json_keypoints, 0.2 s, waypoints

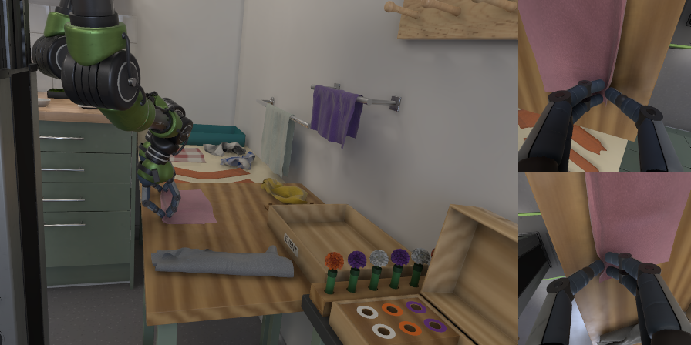R 233 130 22, 25 0 -97, 97 3 25, 1, tips 0 -9 144, 12 9 146, -12 9 146. L 229 333 22, 25 0 -97, -97 -3 -25, 1, tips 0 9 144, 12 -8 146, -12 -9 145. Camera 199 -919 455, 25 93 -28, 97 -23 10
{"right": {"points": [203.5, 129.9, 138.2, 223.3, 129.7, 19.4, 243.6, 130.4, 24.6], "thumb": [0.0, -9.5, 144.3], "index": [11.5, 8.6, 145.9], "middle": [-11.5, 8.7, 145.8]}, "left": {"points": [198.6, 332.5, 138.5, 218.8, 332.5, 19.8, 238.8, 333.2, 25.0], "thumb": [0.0, 9.3, 143.9], "index": [11.5, -8.3, 145.6], "middle": [-11.5, -8.6, 145.4]}}

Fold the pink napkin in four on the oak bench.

{"right": {"points": [203.5, 130.5, 139.0, 213.2, 130.3, 18.1, 247.1, 131.3, 25.8], "thumb": [0.0, -16.5, 145.8], "index": [11.5, 15.1, 146.9], "middle": [-11.5, 15.2, 147.0]}, "left": {"points": [198.1, 332.9, 139.3, 208.3, 332.8, 18.5, 241.9, 334.0, 26.2], "thumb": [0.0, 16.9, 145.5], "index": [11.5, -15.4, 146.7], "middle": [-11.5, -15.6, 146.5]}}
